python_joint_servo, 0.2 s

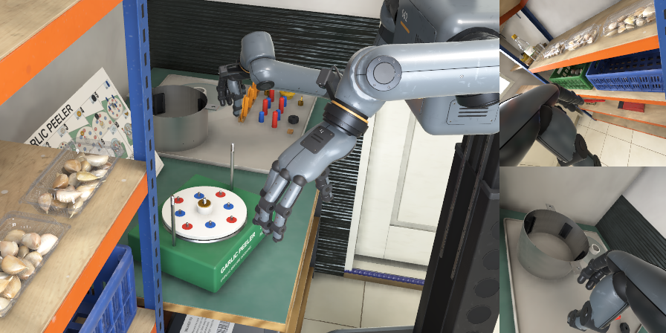R joints -1 22 -14 119 -17 -108 81, 459 -343 148, 1 1 -100, 34 -94 0, 46, tips 16 16 124, 26 78 125, 6 78 125, -13 40 67. L joints 66 134 -66 123 -88 56 -134, 428 431 385, 0 -1 -100, -87 -50 1, 96, tips 17 13 122, 29 -106 123, 6 -107 125, -18 -107 121. Torso joints 742. Base. Camera 593 1201 958, -10 -83 -54, -99 10 3
right.servo_j([-0.022, 0.379, -0.250, 2.070, -0.293, -1.877, 1.406])
right.gripper.move(0.046)
right.move_thumb(0.016, 0.016, 0.124)
right.move_index(0.026, 0.078, 0.125)
right.move_middle(0.006, 0.078, 0.125)
right.move_ring(-0.013, 0.040, 0.067)
left.servo_j([1.144, 2.336, -1.148, 2.144, -1.538, 0.970, -2.341])
left.gripper.move(0.096)
left.move_thumb(0.017, 0.013, 0.122)
left.move_index(0.029, -0.106, 0.123)
left.move_middle(0.006, -0.107, 0.125)
left.move_ring(-0.018, -0.107, 0.121)
torso.move(0.742)
base.move(0.000, 0.000, 0.000)

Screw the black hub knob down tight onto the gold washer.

right.servo_j([-0.160, 0.383, -0.171, 2.131, -0.313, -1.884, 1.470])
right.move_thumb(0.016, 0.015, 0.124)
right.move_ring(-0.013, 0.041, 0.066)
left.servo_j([1.144, 2.337, -1.147, 2.145, -1.539, 0.971, -2.340])
